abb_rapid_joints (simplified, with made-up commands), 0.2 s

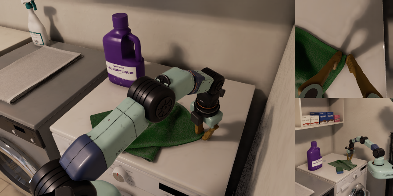R joints 65 60 53 5 58 5, 260 -387 17, 14 -10 -99, -95 -30 -10, 14. Torso joints 696. Camera -193 -84 567, 76 -21 -61, -30 -95 -4
MoveAbsJ [65.0,60.0,53.4,5.5,58.0,5.2], v10, fine, tool0;
g_MoveTo 14.2;
Set_torso [696.3];

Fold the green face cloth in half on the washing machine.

MoveAbsJ [64.2,60.5,52.6,5.4,58.2,6.1], v40, fine, tool0;
g_MoveTo 7.2;
